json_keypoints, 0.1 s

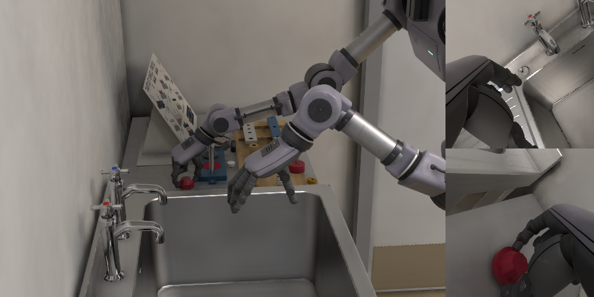R 695 -229 22, 11 -16 -98, 92 39 4, 31, tips 14 12 124, 23 73 125, 5 43 65, -12 41 58, -27 39 53. L 520 425 293, 0 0 -100, -100 0 0, 96, tips 15 12 123, 26 -105 124, 5 -106 125, -16 -106 122, -40 -102 103. Base. Camera 634 1608 923, -3 -92 -40, -100 4 -3
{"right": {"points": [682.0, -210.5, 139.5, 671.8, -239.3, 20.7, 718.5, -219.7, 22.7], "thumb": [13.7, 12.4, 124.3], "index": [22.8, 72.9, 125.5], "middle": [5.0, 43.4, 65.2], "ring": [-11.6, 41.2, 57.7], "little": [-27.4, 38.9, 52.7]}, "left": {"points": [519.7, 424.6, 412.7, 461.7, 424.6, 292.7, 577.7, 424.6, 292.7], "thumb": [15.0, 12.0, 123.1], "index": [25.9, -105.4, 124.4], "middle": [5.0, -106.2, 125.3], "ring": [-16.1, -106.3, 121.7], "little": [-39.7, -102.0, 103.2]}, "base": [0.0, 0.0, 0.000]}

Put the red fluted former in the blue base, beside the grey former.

{"right": {"points": [682.0, -210.6, 169.5, 678.4, -236.5, 50.9, 711.9, -222.5, 52.4], "thumb": [16.1, 29.8, 122.3], "index": [21.8, 57.9, 122.3], "middle": [5.0, 44.4, 62.9], "ring": [-11.5, 41.4, 57.3], "little": [-27.4, 39.8, 51.2]}, "left": {"points": [519.8, 424.5, 412.8, 461.8, 424.6, 292.7, 577.8, 424.5, 292.8]}, "base": [-0.2, 0.0, 0.000]}
